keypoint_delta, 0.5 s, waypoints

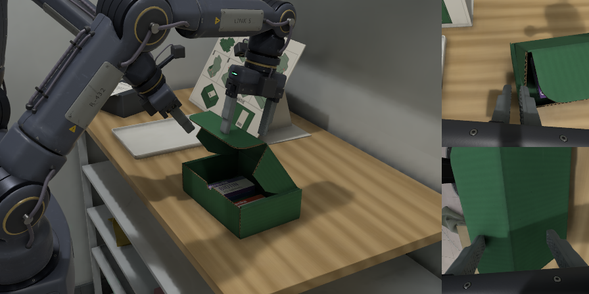R 50 422 1014, -22 96 -14, 82 26 51, 85. L -72 456 1113, 55 81 23, 33 5 -94, 11. Base. Camera 1411, 0 42 91, 100 0 0

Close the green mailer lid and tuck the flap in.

R489510494510506506504497503 L496495541473519459494514471 B500500500
